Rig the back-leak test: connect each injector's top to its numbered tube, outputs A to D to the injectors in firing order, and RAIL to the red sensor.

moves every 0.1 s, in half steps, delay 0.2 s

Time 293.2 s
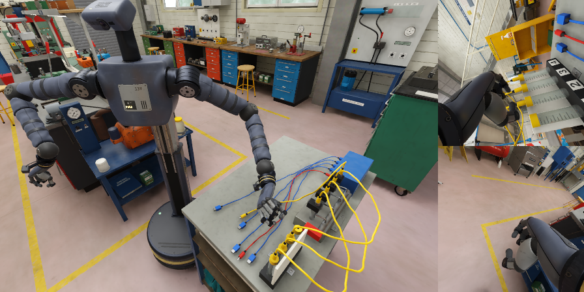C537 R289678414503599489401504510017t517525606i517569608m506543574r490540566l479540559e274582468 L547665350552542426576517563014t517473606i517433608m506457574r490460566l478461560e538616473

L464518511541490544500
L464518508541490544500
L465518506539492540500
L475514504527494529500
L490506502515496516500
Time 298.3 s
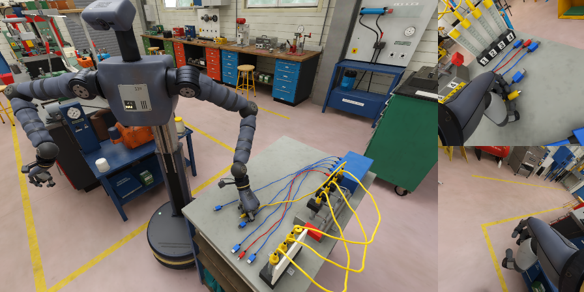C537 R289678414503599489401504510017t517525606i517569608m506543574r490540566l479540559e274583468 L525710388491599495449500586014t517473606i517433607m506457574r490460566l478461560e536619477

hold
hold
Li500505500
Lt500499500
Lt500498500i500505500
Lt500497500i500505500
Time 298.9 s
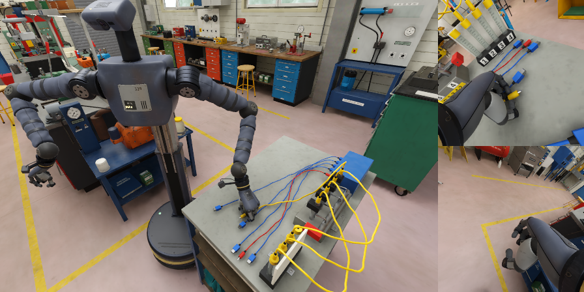C537 R289678414503599489401504510017t517525606i517569608m506543574r490540566l479540559e274583468 L525710387491599495449500586006t517468606i518438608m506457574r490460566l478461560e535619477

Lt500497500
Lt501495497i501506497
Lt503481489i504518488m500500497r500499498l501500498
Lt505471479i507527478r500500497
Lt505469476i507528476m500500497r500500497l501500497
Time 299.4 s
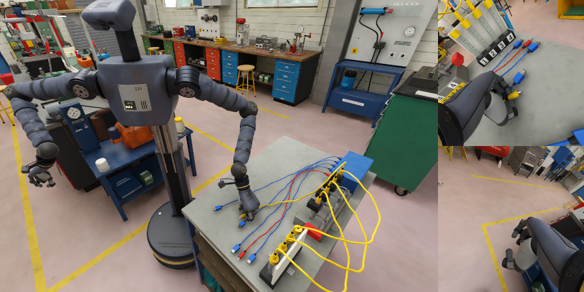C537 R289678414503599489401504510017t517525606i517569608m506543574r490540566l479540559e274583468 L525710387491599495449500586002t517466606i518442607m506457574r490460566l478461560e535619477

Lt505470477m500500497r500500497
Lt505471478i507528477m500500497r500500497l501500497
Lm500500497r500500497
Li507530476m500500497r500500497l500500498
Lm500500497r500499497l500500498
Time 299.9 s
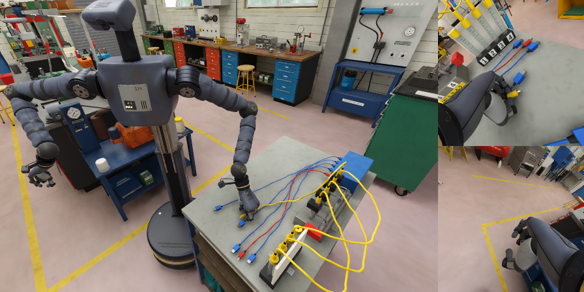C537 R289678414503599489401504510017t517525606i517569608m506543574r490540566l479540559e274583468 L524710388491599495449500586000t517462604i519441607m506457569r490460561l479461555e535619477

L503498500
L503492500501502499500m500500497r500499498l500499498
L501478499500502497500
L500462497500504494500e516474500
L503444497501504487500m500499499r499499499l500499499e522464496
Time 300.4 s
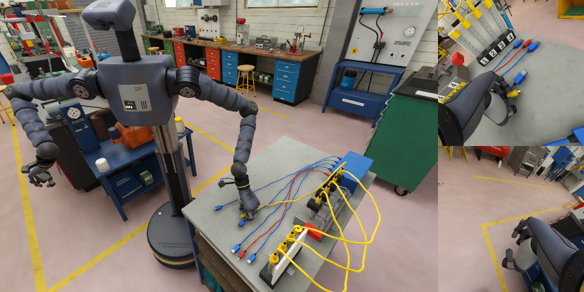C537 R289678414503599489401504510017t517525606i517569608m506543574r490540566l479540559e274583468 L525709388492600495450500587000t517461604i519441607m506456564r490459557l479460552e536618477

L507426493502504480500e528456490
L509412490504502474500e530450481
L513400482507500471500m500499500r500498499l500499500
L517394478508498467500
L518392476509498463500
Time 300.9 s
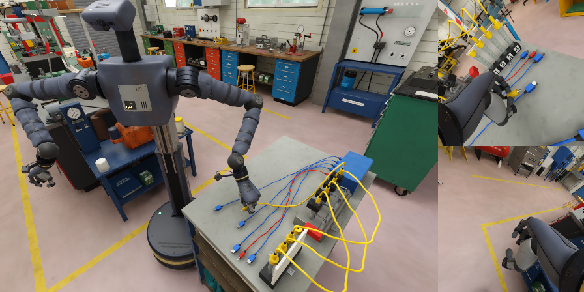C537 R289678414503599489401504510017t517525606i517569608m506543574r490540566l479540559e274583468 L527692386506600496453506588000t517461604i519440607m506456563r490458556l478459551e542609476

L520392478509500463500e522450445
L520392478509500463500e522444442
L519394479509498463500e516446439
L520392478509498463500e510448440
L520394478510498461500e507464450
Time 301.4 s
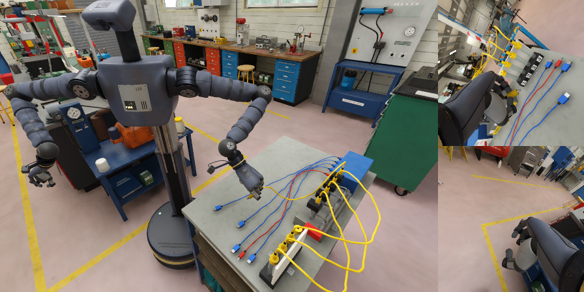C537 R289678414503599489401504510017t517525606i517569608m506543574r490540566l479540559e274582468 L533660380541591504456516588000t517461603i519440607m506455563r490457556l478458551e549592460

L521394479509498463500e501490466
L523394480508500464500e498496475
L527398481506504463500e500480479
L533410484504506466500e506424481
L533432487501510474500
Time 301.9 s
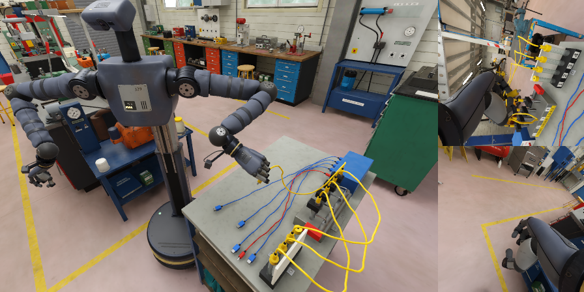C537 R289678414503599489401504510017t517525606i517569608m506543574r490540566l479540559e274583468 L540630374569571510462524590000t517461603i519440607m506455563r490457556l478458551e550586450

L531448490499512480500
L529452491499514480500
L545440492494522476500
L565428490493530472500
L576420492492534469500
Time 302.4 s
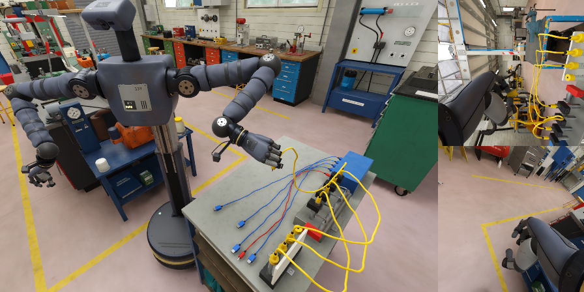C537 R289678414503599489401504510017t517525606i517569608m506543574r490540566l479540559e274583468 L548614371584554503477530592000t517461603i519440607m506455563r490457556l478458551e548558447

L578420494492536469500
L579422492492538469500e462436549
L579424489491538468500e473460546
L579424489491536468500e486484543
L579424489491536468500e497502540
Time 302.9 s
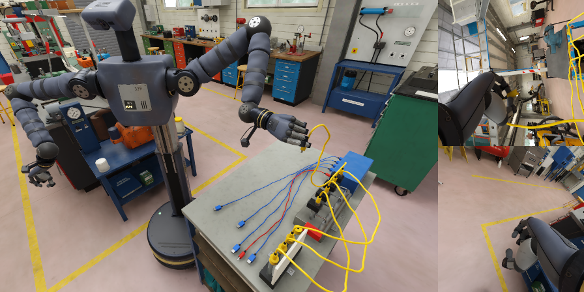C537 R289678414503599489401504510017t517525606i517569608m506543574r490540566l479540559e274583468 L570590366591525468520539590000t517461603i519440607m506455563r490457556l478458551e536528461

L579422489492536469500e506514532
L577426488492536469500e513522519
L566446486494534471500e520530499
L548474481498532475500
L523508477503526481500
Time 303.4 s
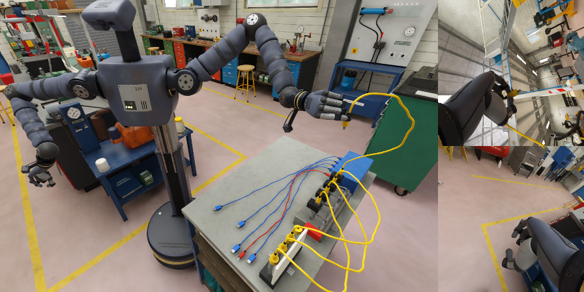C537 R289678414503599489401504510017t517525606i517569608m506543574r490540566l479540559e274583468 L591568362579497439558533574000t517461603i519440607m506455563r490457556l478458551e538532467

L500544473508520488500
L481572470512514492500
L470590468514510493500
L464600468514510496500
L464602468515510498500
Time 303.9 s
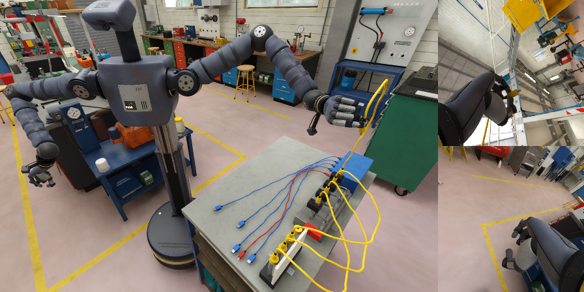C537 R289678414503599489401504510017t517525606i517569608m506543574r490540566l479540559e274583468 L593578355565492424576520562000t517461603i519440607m506455563r490457556l478458551e544541460

L464602468515510498500
L464602468515510498500
L464602468517510496500
L463600470515508495500
L463598473514508496500
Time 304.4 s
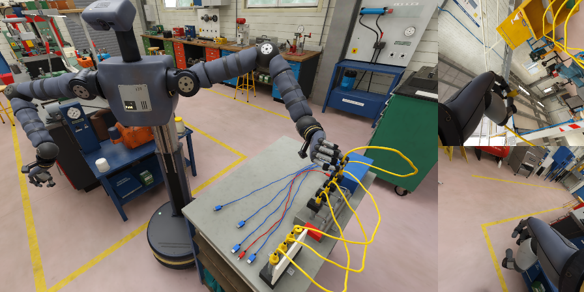C537 R289678414503599489401504510017t517525606i517569608m506543574r490540566l479540559e274583468 L584603347558500419581511558000t517461603i519440607m506455563r490457556l478458551e548553455

L466598478513508498500
L470594489510506498500
L472592502507504498500
L472586513
L476580519501502501500
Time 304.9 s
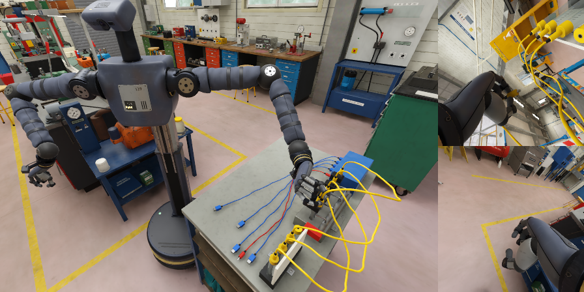C537 R289678414503599489401504510017t517525606i517569608m506543574r490540566l479540559e274583468 L573633340552508415585500553000t517461603i519440607m506455563r490457556l478458551e551576450

L484552515
hold
hold
hold
L493528507
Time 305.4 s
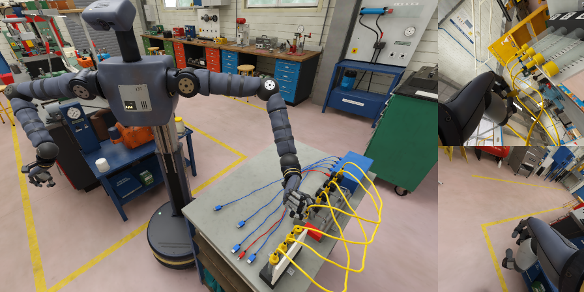C537 R289678414503599489401504510017t517525606i517569608m506543574r490540566l479540559e274583468 L569647343551509415586500552000t517461603i519440607m506455563r490457556l478458551e550583450

L488556513
L489560512
L495542506
L496528502
L499514501
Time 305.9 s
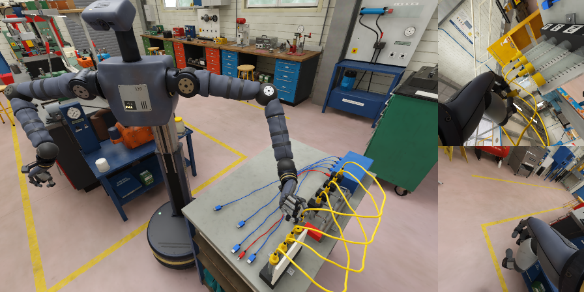C537 R289678414503599489401504510017t517525606i517569608m506543574r490540566l479540559e274583468 L568656345551510415586500552000t517461603i519440607m506455563r490457556l478458551e549590450

L499504501
hold
L500500500
hold
hold
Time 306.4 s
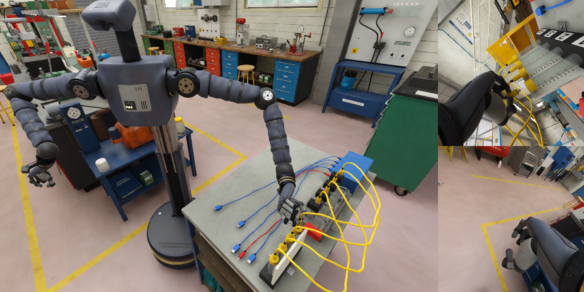C537 R289678414503599489401504510017t517525606i517569608m506543574r490540566l479540559e274583468 L567660346551510415586500552000t517461603i519440607m506455563r490457556l478458551e548593450

hold
hold
hold
L499500499
hold
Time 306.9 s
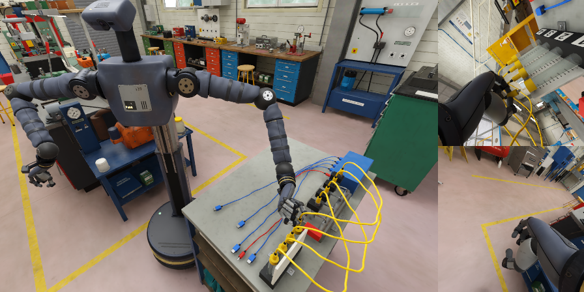C537 R289678414503599489401504510017t517525606i517569608m506543574r490540566l479540559e274583468 L567660346551510415586500552000t517461603i519440607m506455563r490457556l478458551e548594450

hold
hold
L501506501500500503500
L503510503500500506500
L504514501500500506500
L503514500500500506500
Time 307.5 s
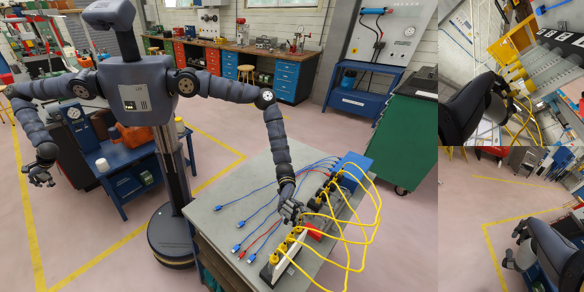C537 R289678414503599489401504510017t517525606i517569608m506543574r490540566l479540559e274583468 L567661346551510415586501552000t517461603i519440607m506455563r490457556l478458551e548595449

L501514501500500503500
L501514501
L501514501
L500514503
L503514503t506474480i508531474
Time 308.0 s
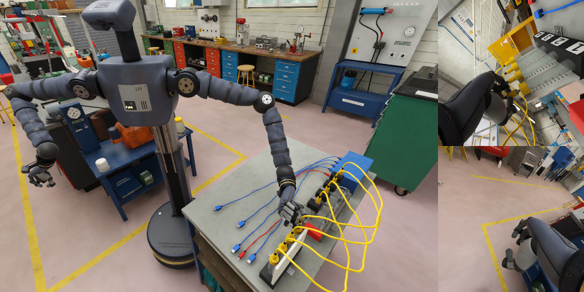C537 R289678414503599489401504510017t517525606i517569608m506543574r490540566l479540559e274583468 L568664346551511415586504552000t517461603i518440607m506455563r490457556l478458551e547598449

hold
hold
hold
Li508532474m499505505
Lm499504507
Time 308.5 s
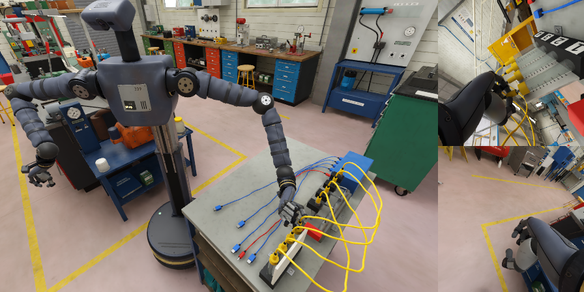C537 R289678414503599489401504510017t517525606i517569608m506543574r490540566l479540559e274583468 L568664346551511415586504552000t516460603i518439607m506455563r490457556l478458551e547599449

Lm500504507
Lm500504507
Lm500504507
Lm500504507
Lm500503507
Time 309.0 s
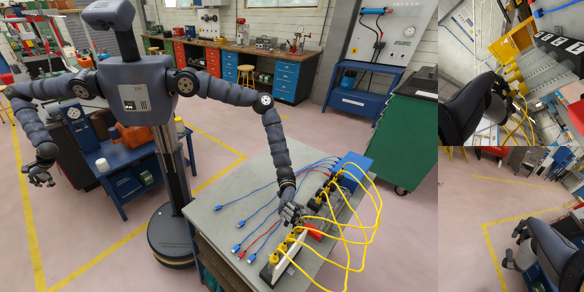C537 R289678414503599489401504510017t517525606i517569608m506543574r490540566l479540559e274583468 L568664346551512415586504552000t516460603i518439607m506462573r490457556l478458551e547599449

hold
hold
L502518504
L502522504m500501507
L503526505m500501508
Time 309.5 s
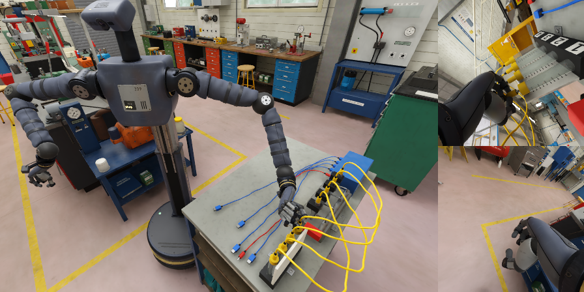C537 R289678414503599489401504510017t517525606i517569608m506543574r490540566l479540559e274583468 L568664346551512415586504552000t516460603i518439607m506466580r490457556l478458551e547599449

L503530508m500501508
Lm500499508
Lm499497507
Lm499495505
hold
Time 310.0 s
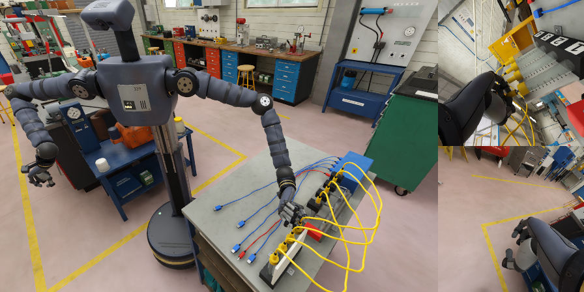C537 R288679414503599489401504510017t517525606i517569608m506543574r490540566l479540559e274583468 L568664346551510415586505552000t515460604i518439608m506469585r490457556l478458551e547600448

hold
L500522506
L499514504
L500508503
L499500501
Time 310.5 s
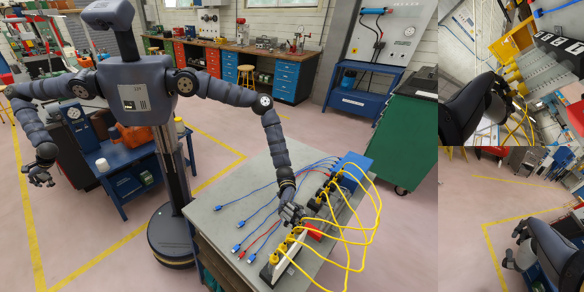C537 R288679414503599489401504510017t517525606i517569608m506543574r490540566l479540559e274583468 L568664346551511415586505552000t515459604i518438608m505467585r490457556l478458551e547599449

hold
hold
hold
hold
hold
